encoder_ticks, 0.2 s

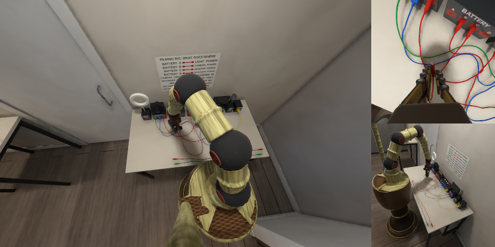R joints -24 29 42 88 1 20 -9, 517 220 88, 2 2 -100, 52 -85 0, 11. Torso joints 378. Base. Head -6 61. Camera 44 188 1051, 48 -5 -88, -11 -99 0
1775,2379,2524,3047,2062,2272,1951,11,378,0,0,2048,1977,2742

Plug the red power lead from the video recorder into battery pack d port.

1821,2408,2507,3009,2046,2293,2068,0,378,0,0,2048,1977,2742
